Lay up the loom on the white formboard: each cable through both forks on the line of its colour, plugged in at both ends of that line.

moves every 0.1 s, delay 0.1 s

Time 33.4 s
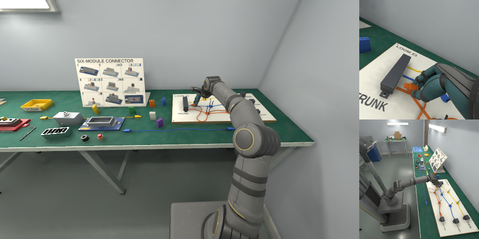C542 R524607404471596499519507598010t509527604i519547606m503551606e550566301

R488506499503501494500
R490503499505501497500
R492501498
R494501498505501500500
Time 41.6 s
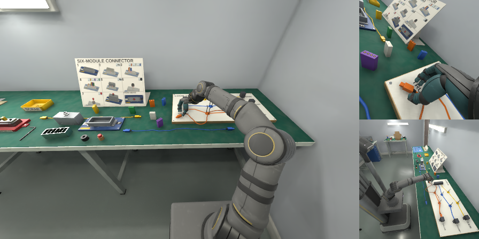C542 R502609385479597488453501588029t513518605i518559606m503560605e555564296

R494510499502490493500i500503500
hold
R499503500i500501500m500501500
hold
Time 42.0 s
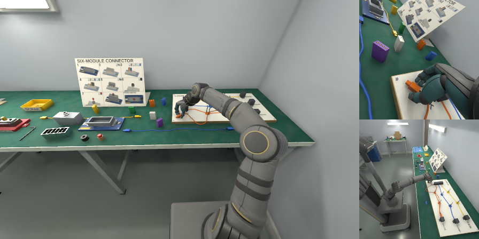C542 R500612385490599489442503582027t513520604i518559605m504559605e553565298

hold
hold
Rt500505500i500496500m500496501
hold
Rt500505500i500496500m500496500
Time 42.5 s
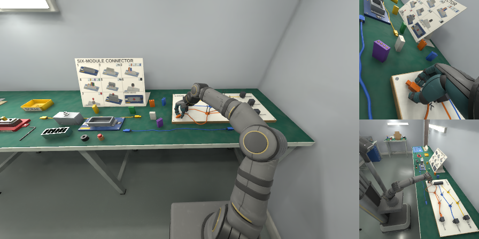C542 R500612385490599490442503581024t513521605i518558605m503557605e553565298

Rt500505500i500496500m500495500
Rt500504500i500496500m500495500
Rt500504500i500496500m500495500
Rt500500499i500495500m500500501
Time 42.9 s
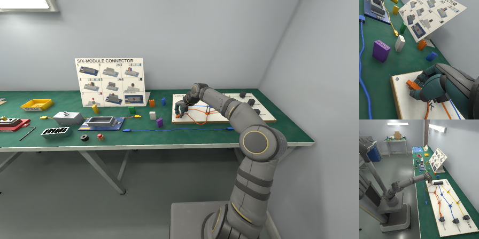C542 R500612385490599490442503581014t513526605i518553605m503552605e553565298

Rt500504499i500498500m500499500
Rt501512496i500494498m500497499
Rt502520493i499491496m500494497
Rt502521492i499489495
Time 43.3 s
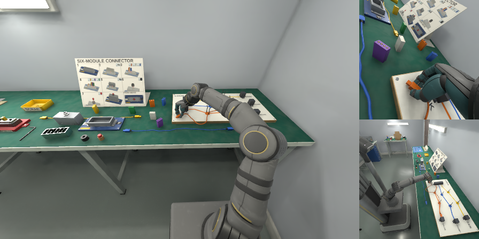C542 R500612385490599489442503581012t513527604i518551605m503552605e553565298

Ri499488495m500493497
Rt502519493
hold
hold
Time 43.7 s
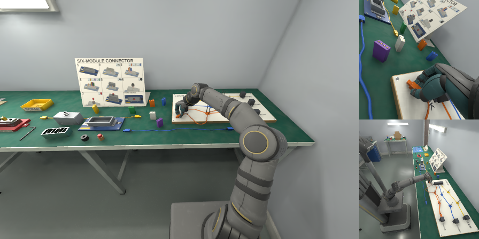C542 R500613385490599489442503581011t513528604i517551605m503551605e553565298

R503496501500509505500
R505492501501518510500
R507487501501525514500
R507485501502529516500
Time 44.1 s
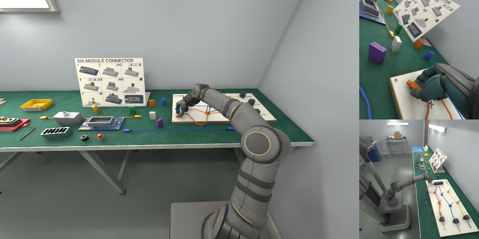C542 R500612385486599490447501585011t513528604i517551605m503551605e553564297

R508485502501530517500
R508486502501530517500
R509487502501530517500
R509488502502530517500
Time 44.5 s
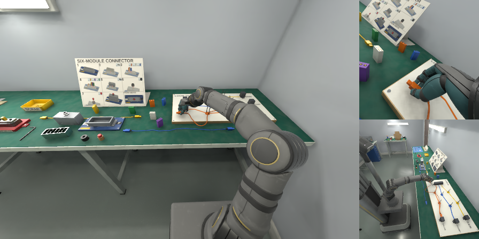C542 R502607386466594500478493597011t513528604i517551605m503551605e552559288

R510488502502531517500
R511489503502531518500
R511490503502531518500
R512491504502531518500
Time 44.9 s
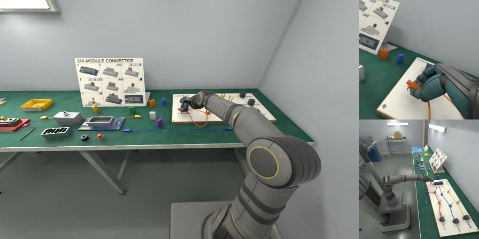C542 R504603387452587514511490599011t513528604i517551605m503551605e547554280

R514491505501530517500
R518492508501529517500
R526494515499521514500
R534497522497511510500
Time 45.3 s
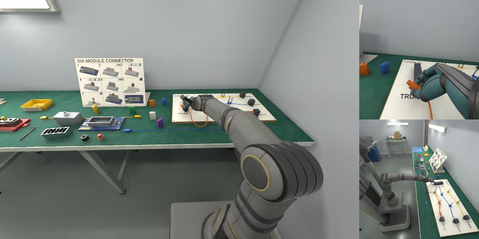C542 R507601389445578530539492592011t513528604i517551605m503551605e541552275

R539501528496497502500
R541505530495484496500e546519538
R539506530495475491500e553528545
R538506528495472490500
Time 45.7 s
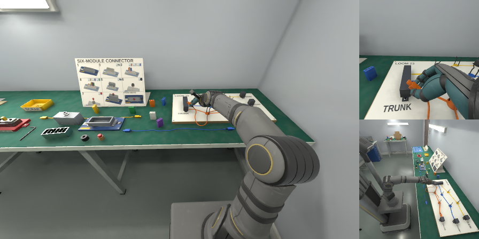C542 R518601397442577527541498591011t513528604i517551605m503551605e546554281

R529504521497478492500
hold
R508502505499494498500
Rt501519493
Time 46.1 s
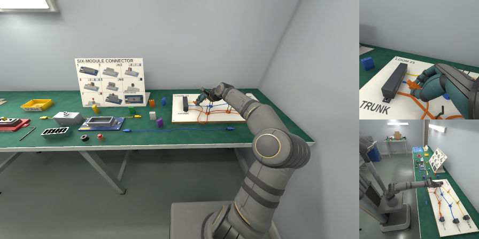C542 R526603402444582512520500598011t513528604i517551605m503551605e559563292

R501500501
hold
hold
R497502501498498495500
R494505502496495490500
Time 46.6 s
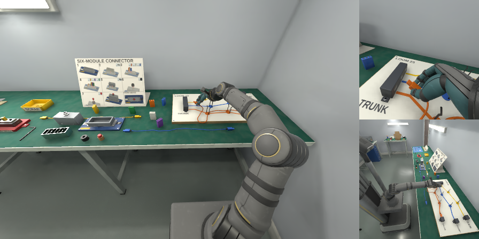C542 R527603402445583511518500598011t512528604i517551605m503551605e560564293

R491508503495493485500
R491509504494492482500
R490510504494492481500
R490509504494493482500
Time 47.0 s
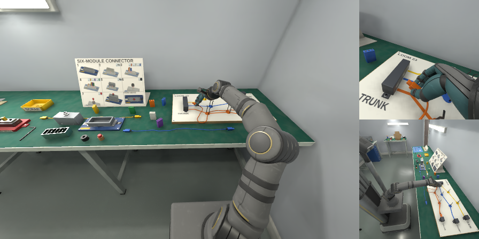C542 R525605403454589504513502599011t512528604i517551605m503551605e557565297

R488510503497495485500
R488509501499497489500
R488507500502499493500
R489505499504500496500
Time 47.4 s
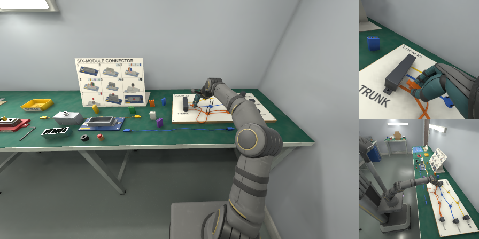C542 R523608403468595497508505600011t512528604i517551605m503551605e552567301

R491503499505501498500
R493502498505501499500
R495502497505501500500
R496502496505501499500
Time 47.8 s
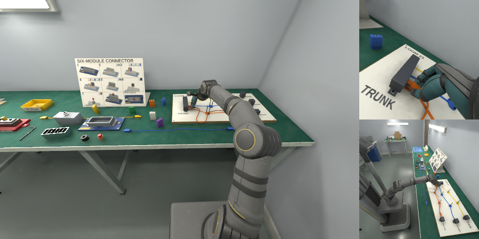C542 R520610403473596501508501600011t512528604i517551605m503551605e550565300

R495502496503499496500
R494501497501498492500
R493499500495497490500
R493497502491498489500
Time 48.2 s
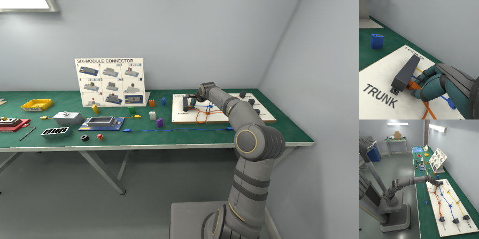C542 R519610403476597505508497600011t511528604i517551605m503551605e549564298

R493497502496499489500
R493497500505501491500
R493498497513501493500
R494499496516502496500
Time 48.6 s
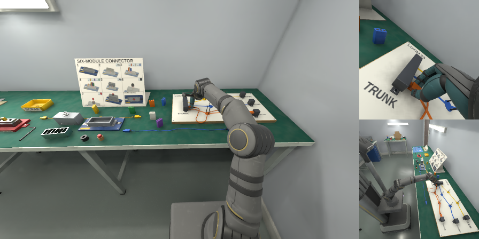C542 R518610403487599501507500600011t510528604i517551604m503552605e545565300

R495499497508501498500
R495500499498500500500
R495500501493500501500t505519493i500489496m501492497
hold
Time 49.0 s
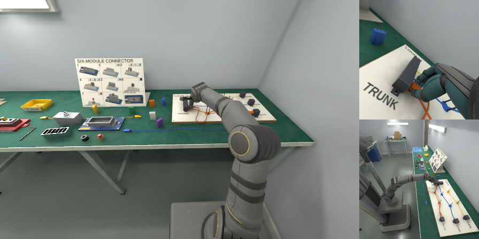C542 R517609403491599511508489599011t510528604i517551605m503552605e544561296

hold
hold
hold
hold
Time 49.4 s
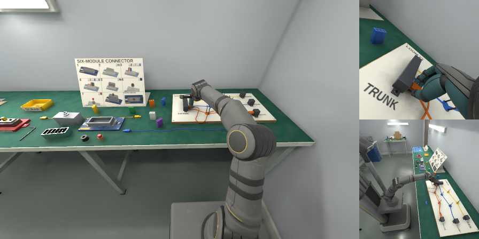C542 R517609403491599506509494599011t510528604i517551605m503552605e544563298

R497500499t505514495i500492497m500494497
R499500500t502505499i500497499m500498499
Rt500499500i500501500m500501500
R501500500t500499500i500501500m500501500
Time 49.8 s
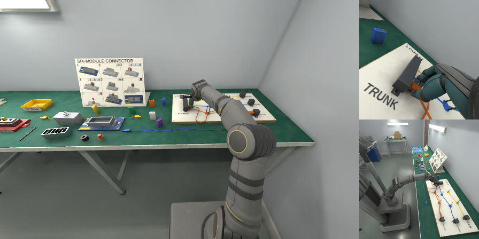C542 R517609403490599506509495599012t510528604i518551605m503552605e544563298

R507500501499505502500t500498500i500502500m500502500
R515500502498511503500t500498500i500502500m500502500
R522500502496516505500t500496500i500504500m500504500
R523500502496518505500i500502500m500503500
